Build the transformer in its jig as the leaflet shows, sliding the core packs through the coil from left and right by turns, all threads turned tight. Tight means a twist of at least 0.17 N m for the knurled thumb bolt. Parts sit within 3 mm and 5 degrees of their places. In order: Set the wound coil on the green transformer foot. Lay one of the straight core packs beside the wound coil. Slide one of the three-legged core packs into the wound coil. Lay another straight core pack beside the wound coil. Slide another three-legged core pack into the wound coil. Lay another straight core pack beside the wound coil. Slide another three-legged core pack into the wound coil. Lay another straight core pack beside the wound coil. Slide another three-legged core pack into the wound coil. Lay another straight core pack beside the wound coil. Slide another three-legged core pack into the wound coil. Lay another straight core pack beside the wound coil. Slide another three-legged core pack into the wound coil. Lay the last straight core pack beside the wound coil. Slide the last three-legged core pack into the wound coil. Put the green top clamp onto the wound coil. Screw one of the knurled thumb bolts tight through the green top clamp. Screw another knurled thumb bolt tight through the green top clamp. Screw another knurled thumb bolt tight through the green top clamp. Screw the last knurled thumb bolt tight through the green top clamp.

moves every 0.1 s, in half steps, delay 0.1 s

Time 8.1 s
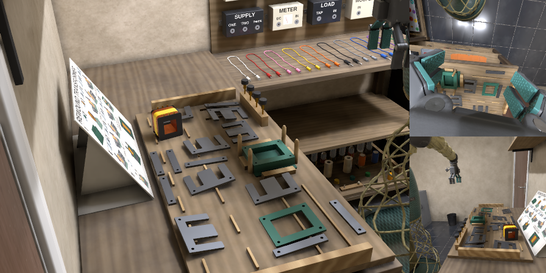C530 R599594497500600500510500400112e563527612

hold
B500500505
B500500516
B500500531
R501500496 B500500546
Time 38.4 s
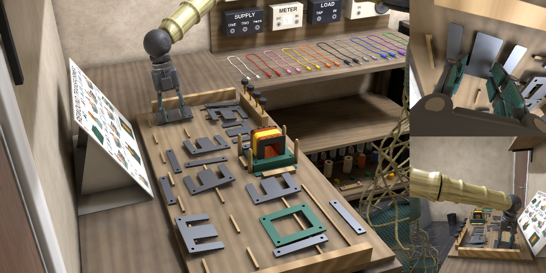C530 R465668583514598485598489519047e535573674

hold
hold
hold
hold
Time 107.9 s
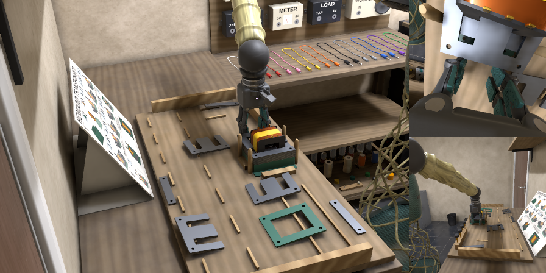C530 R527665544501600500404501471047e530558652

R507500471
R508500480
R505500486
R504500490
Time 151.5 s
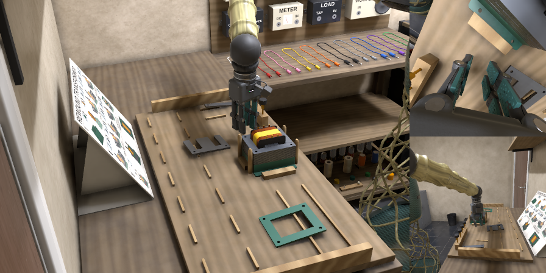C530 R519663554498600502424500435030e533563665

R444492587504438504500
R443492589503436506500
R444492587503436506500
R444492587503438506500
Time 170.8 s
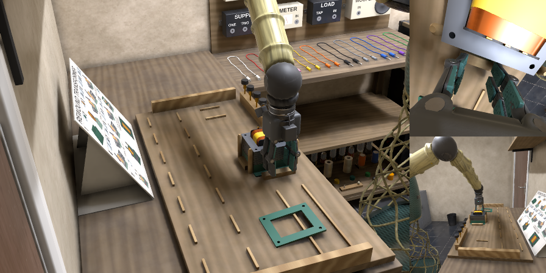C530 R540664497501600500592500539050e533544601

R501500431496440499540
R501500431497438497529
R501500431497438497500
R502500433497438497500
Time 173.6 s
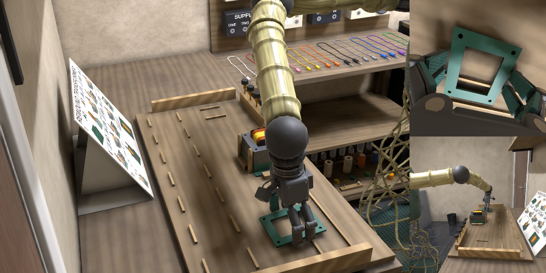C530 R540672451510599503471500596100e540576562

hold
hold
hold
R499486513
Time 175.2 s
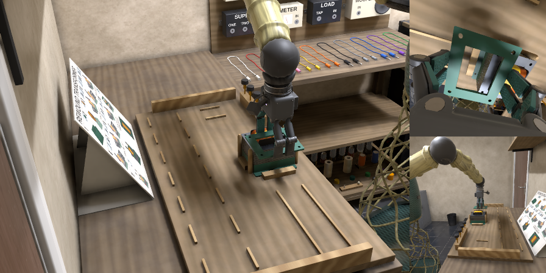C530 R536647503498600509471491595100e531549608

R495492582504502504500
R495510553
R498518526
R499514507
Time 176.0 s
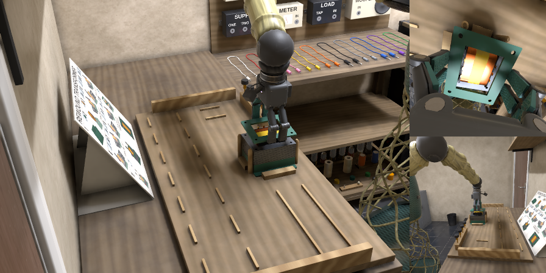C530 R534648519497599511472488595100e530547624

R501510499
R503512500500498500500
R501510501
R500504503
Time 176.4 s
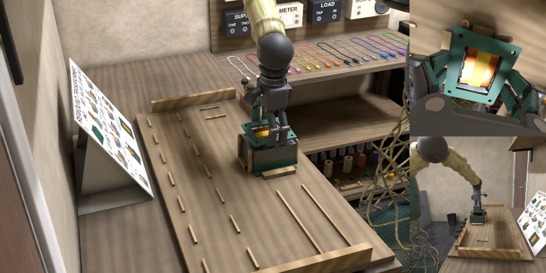C530 R534651519497599511471488595100e530548624

R499502504497500500500
R499504504491500498500
R499506504487500496500
R500512503484500496500
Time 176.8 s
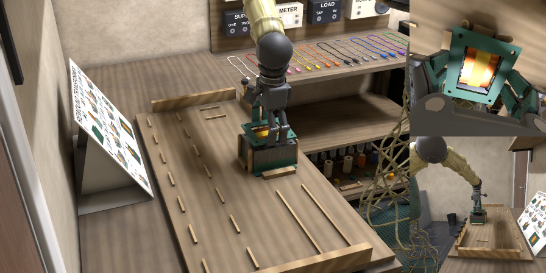C530 R534651519498600508471491595100e530549625

R500516503486500495500
R499508501490500496500
R500498500
hold
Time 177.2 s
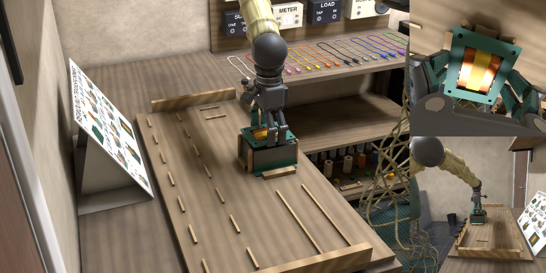C530 R534653520500600500471500596100e529552632

hold
hold
R500506500
R501514499
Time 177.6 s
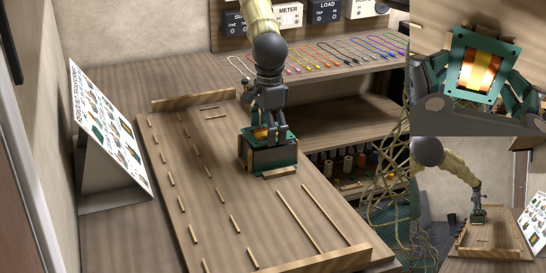C530 R534653520500600500471500596100e529552632

R503516497
R501512499
R500506500
hold
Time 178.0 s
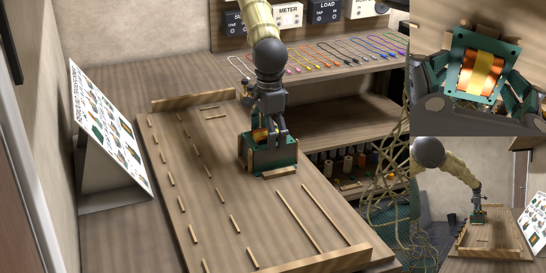C530 R534656520500600500471500596100e529553631

hold
R500504500500500500510
R500504500500500500509
hold
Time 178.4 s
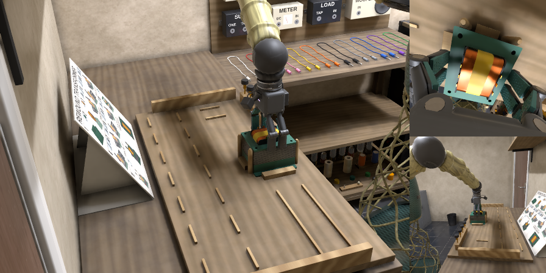C530 R534657520500600500471500596109e528554631

hold
hold
hold
R501482501500498500500
R502462507500490500500
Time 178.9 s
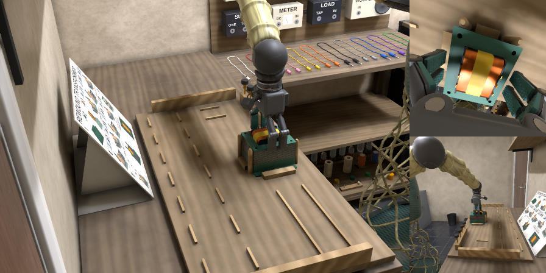C530 R534657520500600500471500596109e528554631

R503444530500462500500
R504438555500432500460e511490573
R503456579500420500460e512504596
R504478596500416500460e515514604
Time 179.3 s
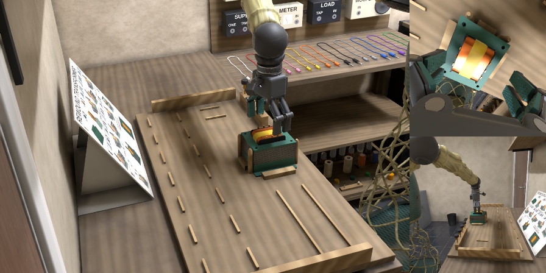C530 R535646526500600500446500584105e530550640

R505496600501414499460e518520607
R507504602501414499468e523526605
R506508603503414500500e527530607
R506510603501416501500
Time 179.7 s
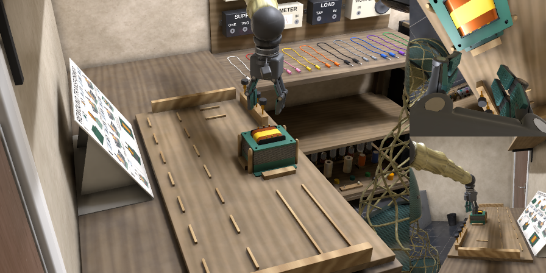C530 R535644547500600499406500535069e534554663

R504510593500422500500
R504508578501434499500
R504504555503452500500
R503502535503470500500
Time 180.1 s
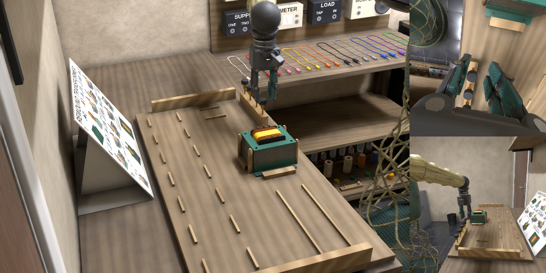C530 R536646567500600499402500478036e542561685

R501502517503486500500
hold
hold
hold
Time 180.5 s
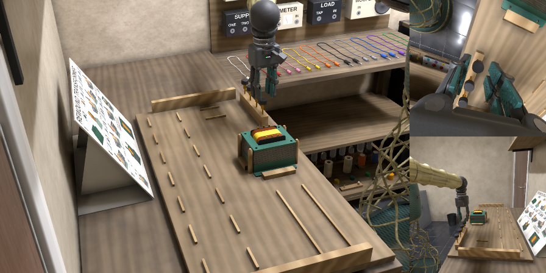C530 R536646572500600500407500464036e544562689

hold
R501498499
R503498497
R503498497
hold
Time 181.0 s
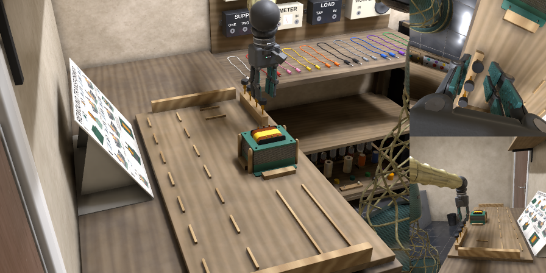C530 R536646572500600500406500465036e544562689

hold
R499512501
R497524503
R499526501
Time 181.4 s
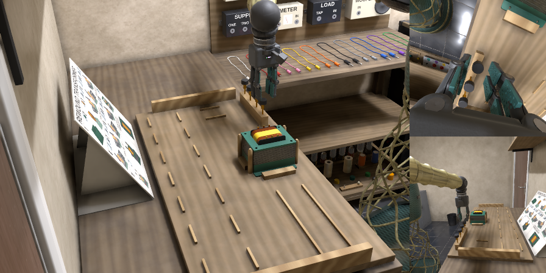C530 R536647572500600500406500465036e544562689

R500520500
R501510499
hold
R501500499
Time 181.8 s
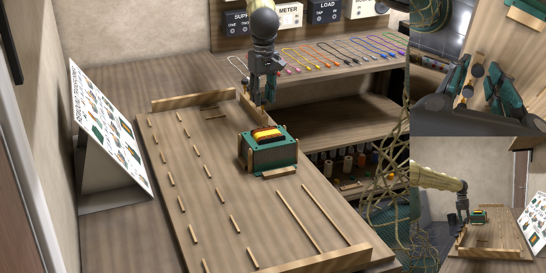C530 R536651572500600500406500465036e543564688

R501500499500498500476
hold
hold
hold
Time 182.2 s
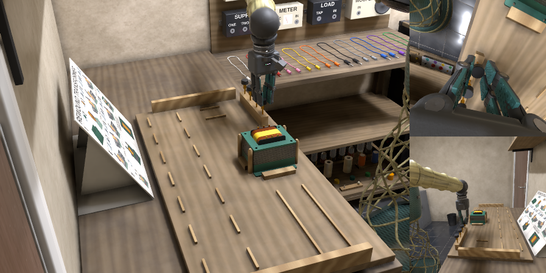C530 R536651572500600500407500464022e543564688

hold
hold
hold
hold
R500486500
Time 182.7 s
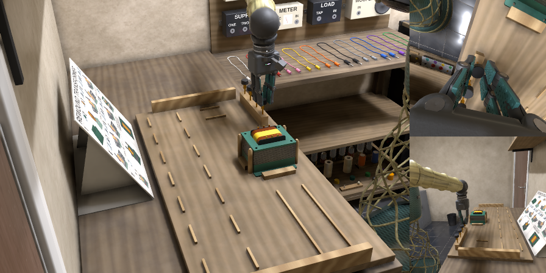C530 R536651572500600500407500464021e543564688

R500470500
R501454499e506494508
R501446496500498500500e506490508
R500454489500486500500
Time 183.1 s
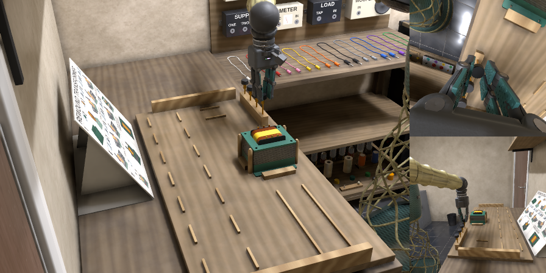C530 R536646572500600500407500464021e544562689

R496462472500468500500
R492468444501444499500
R485466418501426501500
R484468406501416501500
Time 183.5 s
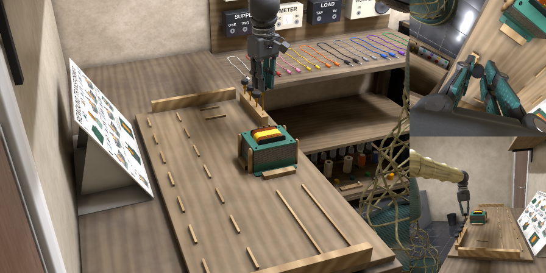C530 R535637566501600500418500442021e542558684

R483472403500414500500e467482409
R485472402497412500500e470490409
R483474400497412500500e474490408
R485474399499410501500e476492405
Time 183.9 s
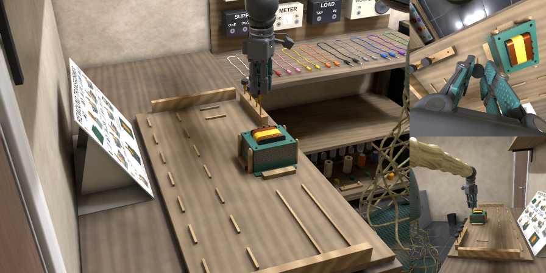C530 R531630545501600500469501405021e535553663

R485474399499412501500
R485476399499412501500
R483480403499414501500
R487494411499428501500
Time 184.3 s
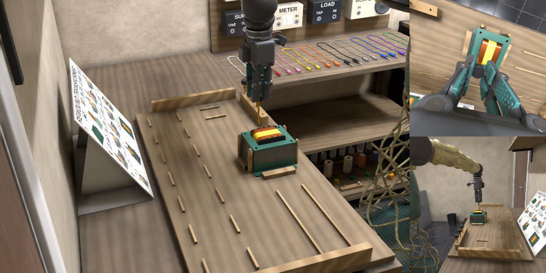C530 R528625523501600500536500407021e530551642

R489508427499444501500
R491518454499468501500
R496522480
R498514496
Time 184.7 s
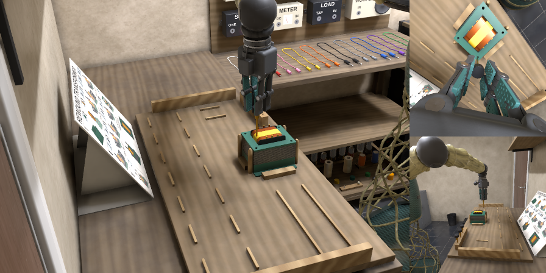C530 R525626507501600500571500430021e528553626

hold
hold
hold
R501500501
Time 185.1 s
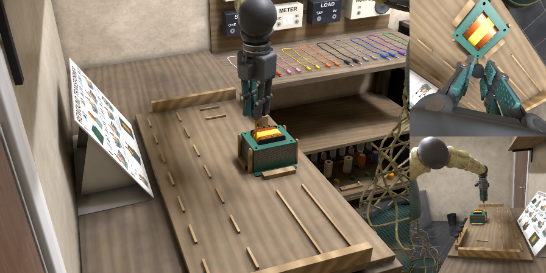C530 R525628506500600500571500430021e528554625

R500502503
R500502503
R500500503
hold
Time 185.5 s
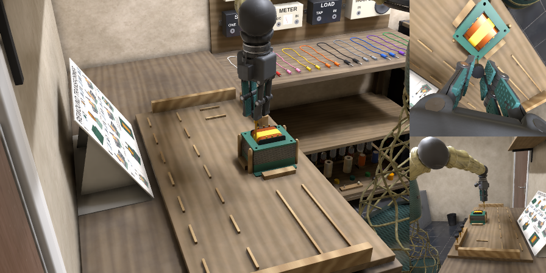C530 R525628507500600500571500430021e528554626

R501500499
hold
R501506499
R503514497500502500500
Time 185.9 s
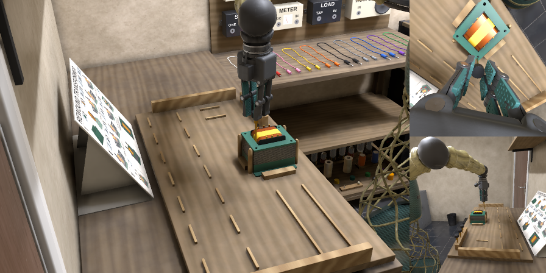C530 R525628507500600500571500430021e528554626

R504520496500504500500
R503520497
R500518500
R500516500
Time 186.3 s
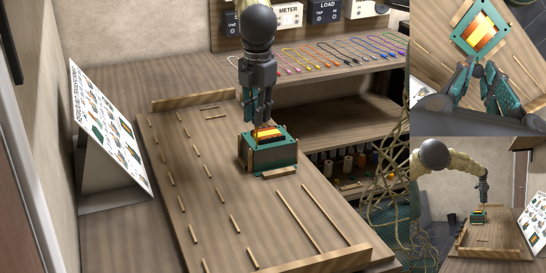C530 R525633506500600500570500428021e528556625

R500510500
R501504499
hold
hold
hold
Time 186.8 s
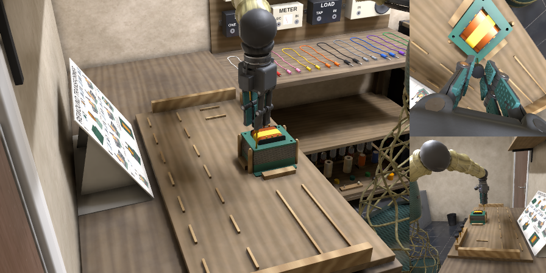C530 R525634506500600500570500428021e528557625

hold
hold
R499498499
hold
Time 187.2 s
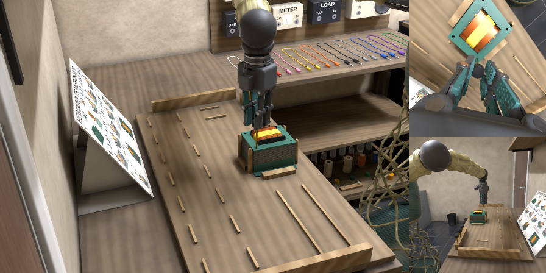C530 R525634506500600500570500428021e528557625

hold
hold
R501510499
R501524499500502500500
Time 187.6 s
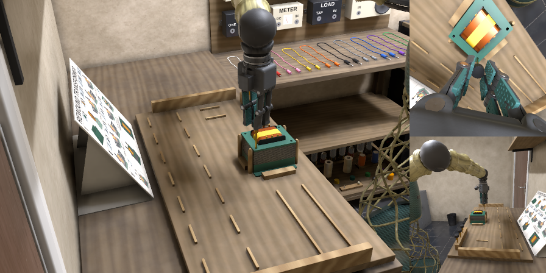C530 R525635506500600500570500428021e527557624

R501534499e496520496
R500538500500502500500e494526500
R500534500
R500528500
